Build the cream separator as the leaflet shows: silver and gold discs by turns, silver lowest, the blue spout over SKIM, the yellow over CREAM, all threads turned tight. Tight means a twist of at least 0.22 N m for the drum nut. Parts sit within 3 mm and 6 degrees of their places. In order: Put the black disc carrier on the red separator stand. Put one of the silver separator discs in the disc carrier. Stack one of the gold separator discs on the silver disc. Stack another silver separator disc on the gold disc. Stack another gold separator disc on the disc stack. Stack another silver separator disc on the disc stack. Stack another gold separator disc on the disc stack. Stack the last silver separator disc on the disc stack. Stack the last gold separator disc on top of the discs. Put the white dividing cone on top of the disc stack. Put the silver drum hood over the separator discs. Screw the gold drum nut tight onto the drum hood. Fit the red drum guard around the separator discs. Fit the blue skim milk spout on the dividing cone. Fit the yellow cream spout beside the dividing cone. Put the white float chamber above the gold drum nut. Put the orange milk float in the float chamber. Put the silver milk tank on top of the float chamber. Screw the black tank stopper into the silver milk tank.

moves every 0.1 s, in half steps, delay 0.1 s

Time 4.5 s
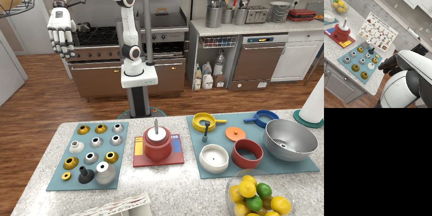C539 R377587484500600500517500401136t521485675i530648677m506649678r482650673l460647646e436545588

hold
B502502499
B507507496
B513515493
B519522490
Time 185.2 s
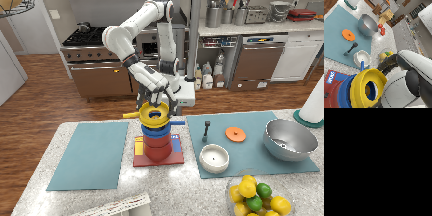C539 R489615387494598480595499468114t521498679i534633678m509634678r485561580l469560572e498548501

hold
hold
R501498504
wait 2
R503518506498502500500
R505536509496502501500
R504538510
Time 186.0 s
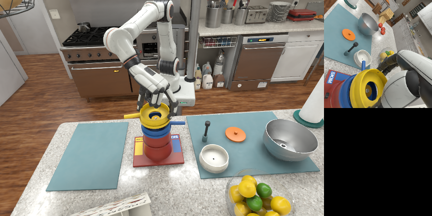C539 R489618387494598479594499467114t521498679i534633678m509634678r485561580l469560572e498548502

R501530506
R498524502
R500516502
R500508502
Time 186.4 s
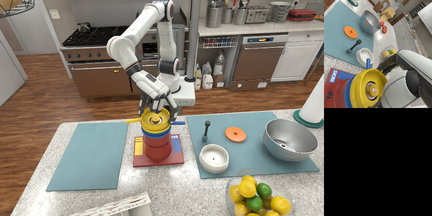C539 R489625388494597479594498467114t521498679i534633678m509634678r485561580l469560572e499548503

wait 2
R498500502t500512502i500492501m499494500
Rt500504500i500497500m500498500
R498502502t500499500i500501500m500501500
R500502502
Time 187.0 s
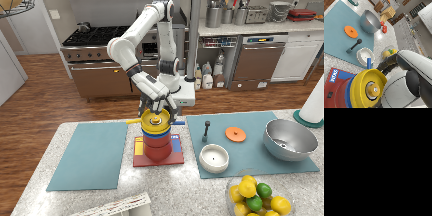C539 R489625388494597478594498467116t521496678i534634678m509635678r485561580l469560572e498548503

Rt500499500i500502500m500502500
R500494502t500499500i500502500m500503500
R500474502t500496499i500507500m500507500r500499502l500499502
R502452502t501493498i499508500m500511500r500500505l500500504
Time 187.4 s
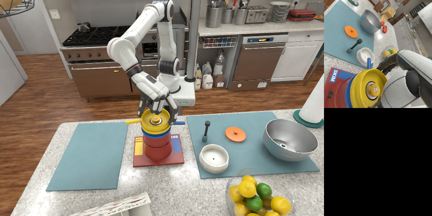C539 R489625388494597479594498467121t521494678i534636678m509638678r485561580l469560572e499548503

R520444497502500500500t501493498r500497508l500498505
R543448489506500499500t500494499i500503500r500499504l501497508
R574460480510500496500i501504499r501496506
R595472475510500496500t500499500r501497505l502498504
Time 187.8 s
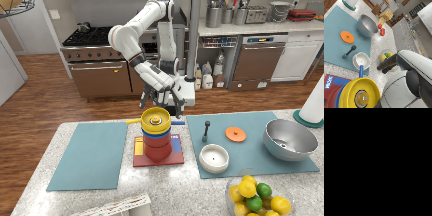C539 R499613385495598483594499467136t521485675i534646678m509647678r486558588l469556582e500548501

R603488472508500497500r500498504l501500502
R605502472508500497500r500500502l501500502
R607518473507500495500r500501502
R603530474505500495500r500501502
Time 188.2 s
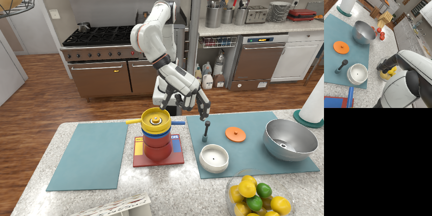C539 R519612380496599490594500466136t521486676i534643679m509647678r486556592l470556584e502549496

R597544475503500495500
R590558478503500495500
R580572481503500495500
R568582483503500495500
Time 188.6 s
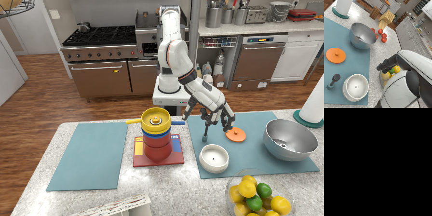C539 R541623374498600495594500466136t521485676i534643679m509647678r486557594l470556585e507552488

R556594485503500495500
R543600489501500496500
R529602493501502496500
R518598497
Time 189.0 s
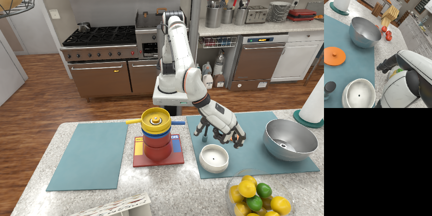C539 R553647371500600500594500466136t521485676i534643679m509647678r486557594l470556585e511558478

R506578499
R500558502498500498500
R498536502
R498522502
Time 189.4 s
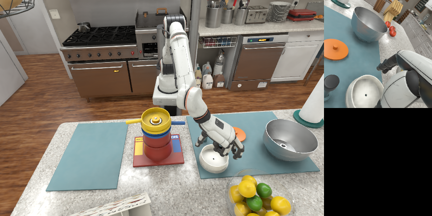C539 R555661371500600500594500466136t521485676i534643679m509647678r486557594l470556585e512560474

R498510502500500498500
hold
hold
hold
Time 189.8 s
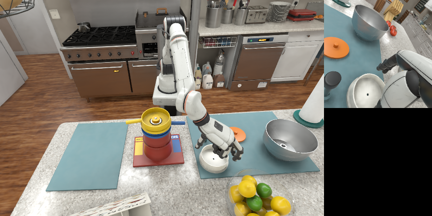C539 R555663371501600500594499466136t521485676i534643679m509647678r486557594l470556585e512561473

hold
hold
R496498503
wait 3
R496514501
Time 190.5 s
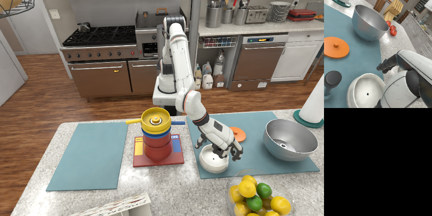C539 R555663371501600500594499466136t521485676i534643679m509647678r486557594l470556585e512561473

R496530499
R496534501
R498528502
R498516502
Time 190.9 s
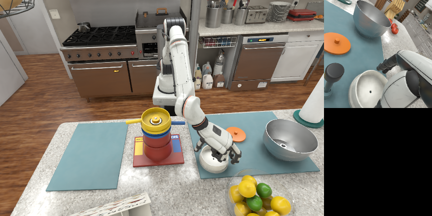C539 R554669370501600500594499466136t521485676i534643679m509647678r486557594l470556585e512562471

hold
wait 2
Rt500506501i500501499m500498499
Rt500512501i500495499m500493499
Rt500514501i500493499m500489500
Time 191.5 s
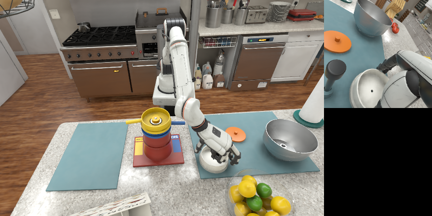C539 R554670370501600500594499466132t522490676i533641679m509646678r486557594l470556585e512563470

Rt500511500i500494498m500487500
Rt500501500i500493499m500494500
Rt500506501i500498501m500499500r500500499l500500499
Rt500517502i500496502m500496501r500500496l500500496
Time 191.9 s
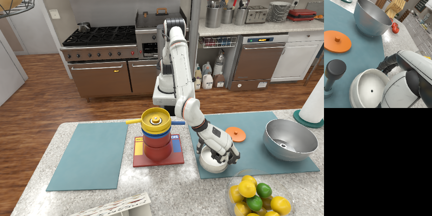C539 R554671370501600500594499466116t522497676i534634678m509635678r486557594l470556585e512563470

Rt501526501i499493502m500493500l501500496
R498496502t501522501i499490502m500490500r500500496l501501496
R498486502i499487502m500488500r500500496l501501496
R498472502i499487501r500500496
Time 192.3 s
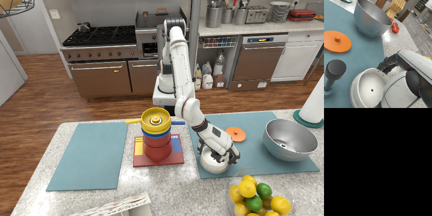C539 R554670370501600500594499466113t522502677i534637679m509637678r486557589l470556580e512563470

R498454502r499501496l500501497
R496436503t501521501r499501496l500501497
R490410504
R485392506r500501497l500501497
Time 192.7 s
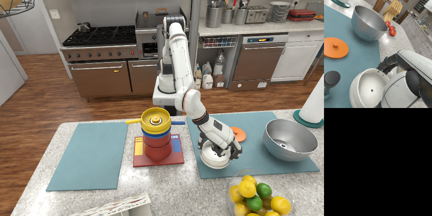C539 R553656370501600499594499466113t522501677i534635678m509636678r486557583l470558575e511559475

R477380508
R467382509r500502498l500501498
R453388513
R442394517
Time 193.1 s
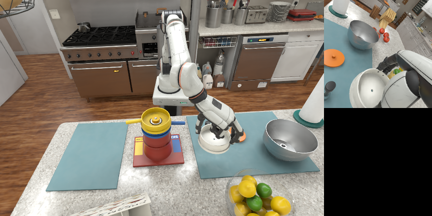C539 R548634372501600499594498466113t522501677i534635678m509636678r486559581l469559573e509556481

R426402520r499502499
R412414522
R401432526
R391450529
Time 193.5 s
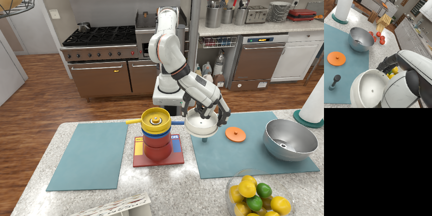C539 R531613376502600498594498466112t522502677i534634678m509636678r485561580l469559572e505553486

R385468530
R382480533
R384496532
R389506529
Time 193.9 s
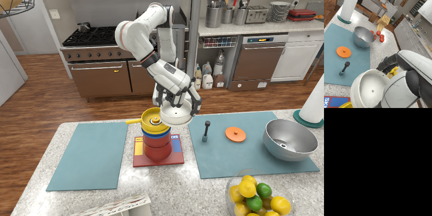C539 R503607383502600498594497466112t522502677i534634678m509636678r485561580l469559572e497552490

R411512524
R438512518
R469508511
R490504504
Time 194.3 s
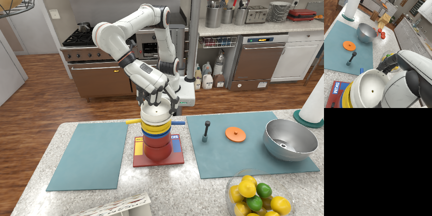C539 R489610387502600499594498466112t522502677i534634679m509636678r485561580l469559572e494553490

R498500502
hold
hold
hold
Rt500521500i499490501
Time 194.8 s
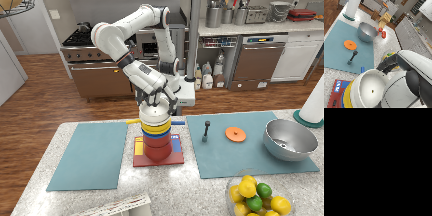C539 R489610387501600500594499466112t522502677i534634678m509636678r485561580l469559572e493553489

R503498504
hold
hold
hold
R499512508498500502500
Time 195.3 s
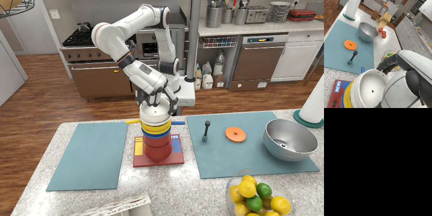C539 R489610387501600500594499466112t522502677i534634678m509636678r485561580l469559572e493553489

R500526512497500505500
R500526510496500503500
R501520506
R498510502
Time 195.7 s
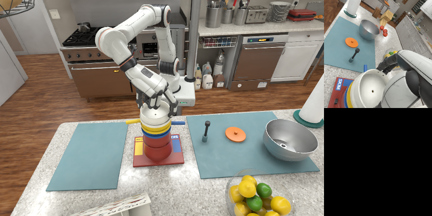C539 R489615388499600498594500466112t522502677i534634678m509636678r485561580l469559572e494552492

hold
R500498502
R501498504
R501498504t500516501i499492501m501492500
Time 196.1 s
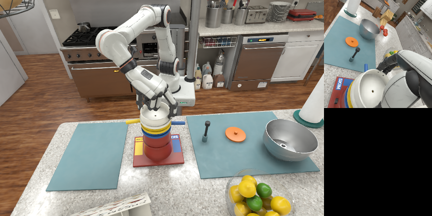C539 R489616388499600498594500466112t522502677i534634678m509636678r485561580l469559572e494552492

Rt500505500i500497500m500497500
R500500502t500499500i500501500m500501500
R500502502t500499500i500502500
Rt500499500i500502500m500502500
Rt500499500i500502500m500503500
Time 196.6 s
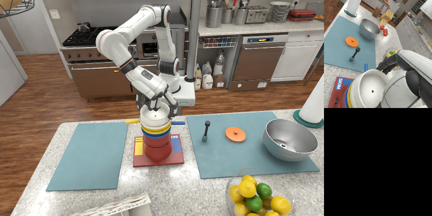C539 R489617388499600498594500466117t522499677i534636678m509637678r485561580l469559572e494552492

R498496502t500493500i500505500m500506500r500499502l500499502
R498484502t500487499i500509500m500510500r500498506
R501474504r500499505l501497507
R501468504i499504499r500498509l501499504
